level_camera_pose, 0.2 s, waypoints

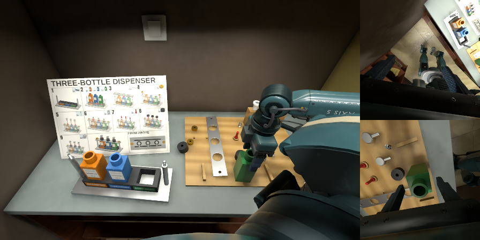R 216 428 316, 0 100 0, -9 0 -100, 74. L -381 7 17, 0 100 0, 82 0 58, 110. Base. Head -35 41. Camera 549, 0 66 75, 100 0 0
R554607329500600500491500400074 L405502254500600500582500558110 B500500500 E500500

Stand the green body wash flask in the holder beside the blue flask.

R554614329500600500491500400074 E501500
